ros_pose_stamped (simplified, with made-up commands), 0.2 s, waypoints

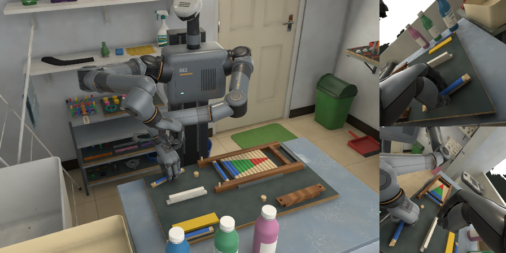R 540 -203 1110, 0 0 -100, -14 99 0, 0, tips 17 41 123, 24 56 124, 6 56 124, -13 40 65. L 463 -213 914, 0 0 -100, -90 -43 0, 18, tips 17 -29 124, 25 -64 125, 6 -62 124, -13 -41 66. Base. Camera 1466 -336 1748, -84 18 -52, 23 97 -2
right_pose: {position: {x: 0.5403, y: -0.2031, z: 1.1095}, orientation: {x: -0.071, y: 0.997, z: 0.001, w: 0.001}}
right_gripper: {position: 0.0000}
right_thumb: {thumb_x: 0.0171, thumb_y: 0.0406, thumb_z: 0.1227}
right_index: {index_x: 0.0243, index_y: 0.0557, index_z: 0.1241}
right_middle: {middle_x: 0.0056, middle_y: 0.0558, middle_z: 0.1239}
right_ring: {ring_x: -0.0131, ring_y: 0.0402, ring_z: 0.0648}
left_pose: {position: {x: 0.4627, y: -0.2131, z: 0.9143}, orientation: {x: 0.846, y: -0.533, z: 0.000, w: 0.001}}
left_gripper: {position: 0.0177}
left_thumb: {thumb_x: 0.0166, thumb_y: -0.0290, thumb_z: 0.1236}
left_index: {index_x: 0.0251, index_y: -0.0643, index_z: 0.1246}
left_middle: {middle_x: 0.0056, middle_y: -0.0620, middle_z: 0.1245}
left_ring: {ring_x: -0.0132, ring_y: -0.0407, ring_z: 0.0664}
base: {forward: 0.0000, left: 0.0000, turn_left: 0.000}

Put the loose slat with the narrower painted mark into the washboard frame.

right_pose: {position: {x: 0.5411, y: -0.2034, z: 1.1093}, orientation: {x: -0.071, y: 0.997, z: 0.001, w: 0.000}}
right_gripper: {position: 0.0041}
right_thumb: {thumb_x: 0.0170, thumb_y: 0.0366, thumb_z: 0.1230}
right_index: {index_x: 0.0244, index_y: 0.0578, index_z: 0.1244}
right_middle: {middle_x: 0.0056, middle_y: 0.0574, middle_z: 0.1242}
right_ring: {ring_x: -0.0131, ring_y: 0.0401, ring_z: 0.0668}
left_pose: {position: {x: 0.4635, y: -0.2129, z: 0.9139}, orientation: {x: 0.846, y: -0.533, z: -0.001, w: -0.001}}
left_gripper: {position: 0.0097}
left_thumb: {thumb_x: 0.0166, thumb_y: -0.0340, thumb_z: 0.1235}
left_index: {index_x: 0.0251, index_y: -0.0593, index_z: 0.1246}
left_middle: {middle_x: 0.0056, middle_y: -0.0595, middle_z: 0.1245}
left_ring: {ring_x: -0.0132, ring_y: -0.0407, ring_z: 0.0665}
